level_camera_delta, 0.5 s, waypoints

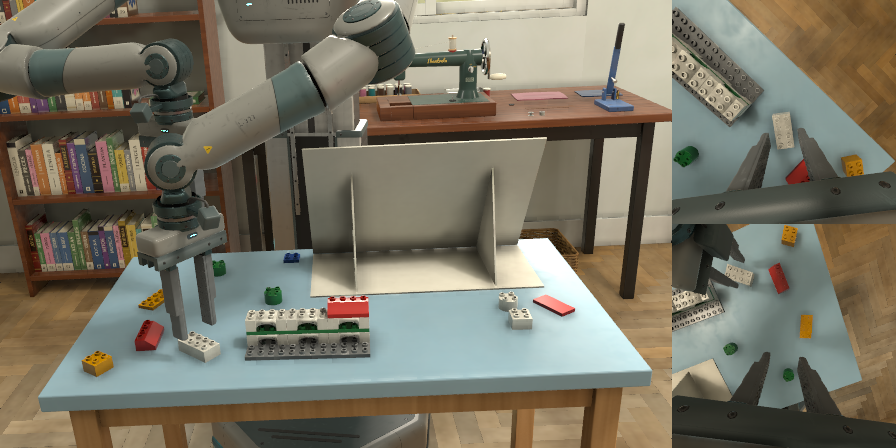R -282 393 1120, 0 100 0, -87 0 50, 46. L -243 506 923, 0 100 0, -63 0 -78, 46. Base. Camera 557, -2 36 93, 100 5 0

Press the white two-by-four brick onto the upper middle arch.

R501500500 L502517499500501500500 B500500500
